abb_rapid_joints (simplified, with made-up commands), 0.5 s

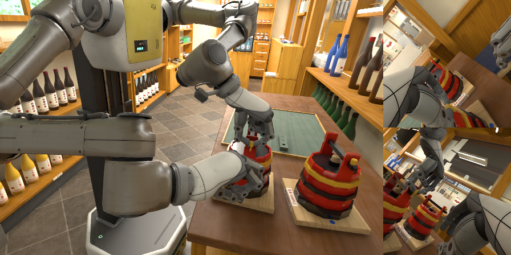R joints 3 59 -5 104 119 -34 -62, 603 -370 969, 47 47 -75, 52 53 66, 21, tips 16 32 134, 26 69 136, 7 69 136, -11 43 71. L joints 93 -2 -95 83 55 -92 113, 583 -220 995, 5 17 -98, -99 -12 -7, 0, tips 18 -40 123, 19 -63 124, 7 -48 68, -11 -47 60. Torso joints 801. Base. Camera 642 -735 1267, -36 83 -43, 91 42 4
T_ROB_R: MoveAbsJ [3.4,58.9,-5.3,103.8,119.5,-34.2,-61.9], v10, fine, tool0;
T_ROB_R: g_MoveTo 20.6;
T_ROB_R: Set_thumb [15.5,32.2,134.5];
T_ROB_R: Set_index [26.2,69.2,135.9];
T_ROB_R: Set_middle [7.3,68.9,135.7];
T_ROB_R: Set_ring [-10.8,43.3,71.4];
T_ROB_L: MoveAbsJ [93.3,-1.6,-94.8,82.8,54.6,-91.9,113.0], v10, fine, tool0;
T_ROB_L: g_MoveTo 0.0;
T_ROB_L: Set_thumb [17.8,-39.6,122.6];
T_ROB_L: Set_index [19.0,-62.9,124.2];
T_ROB_L: Set_middle [7.3,-48.2,67.8];
T_ROB_L: Set_ring [-10.8,-46.6,60.3];
Set_torso [801.1];
Set_base [0.0,0.0,0.0];

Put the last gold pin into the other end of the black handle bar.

T_ROB_R: MoveAbsJ [3.4,58.9,-5.2,103.8,119.5,-34.2,-61.9], v10, fine, tool0;
T_ROB_R: Set_thumb [15.4,32.3,134.4];
T_ROB_R: Set_index [26.2,69.3,135.9];
T_ROB_R: Set_ring [-10.8,43.3,71.5];
T_ROB_L: MoveAbsJ [95.7,-2.2,-93.4,81.8,56.8,-92.3,111.9], v50, fine, tool0;
T_ROB_L: Set_thumb [19.0,-45.1,121.0];
T_ROB_L: Set_index [19.9,-57.3,121.8];
T_ROB_L: Set_middle [7.3,-48.2,68.7];
T_ROB_L: Set_ring [-10.8,-46.6,61.1];
